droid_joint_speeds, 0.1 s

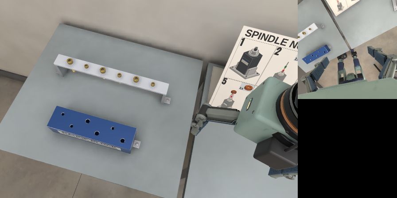R joints 19 12 8 101 -2 67 -11, 462 -93 315, 0 0 -100, 0 -100 0, 138. Torso joints 382. Base. Camera 303 26 703, 39 15 -91, 49 -87 7

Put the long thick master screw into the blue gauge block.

[0.00, 0.00, 0.00, 0.00, 0.00, 0.00, -0.01, 0.00, 0.000, 0.013, 0.103, 0.00]
